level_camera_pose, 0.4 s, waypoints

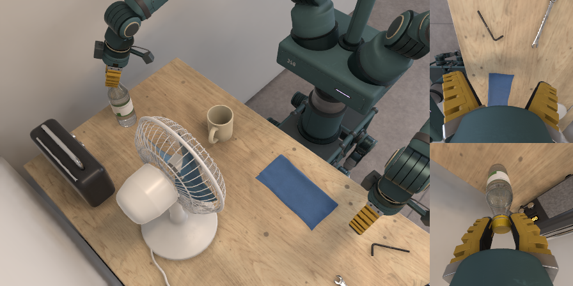R -314 755 735, -37 93 -5, 14 0 -99, 27. L 341 791 328, 0 100 0, -79 0 -61, 87. Camera 965, -2 83 55, 100 3 0
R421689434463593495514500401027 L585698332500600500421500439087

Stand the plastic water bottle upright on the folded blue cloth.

R422685434463593495514500401002
